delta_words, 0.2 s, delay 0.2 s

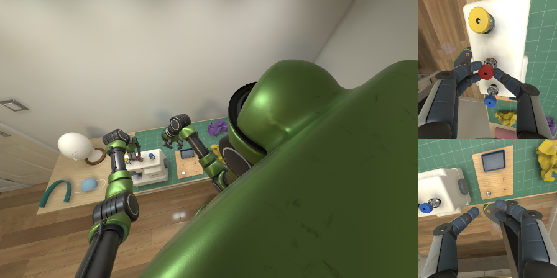R -203 737 399, 0 100 0, 99 0 12, 28, tips 0 -23 146, 12 22 147, -12 22 147. L -435 791 359, 1 97 -24, 0 24 97, 17, tips 0 17 144, 12 -17 146, -12 -16 146. Base. Camera 1832, 0 85 53, 100 0 0

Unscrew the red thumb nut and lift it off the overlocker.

R right 0 open 1t500500500i500501500m500501500 L up 1 cw 2 tipleft 1 open 3t500502500i500498500m500498500 B500500500
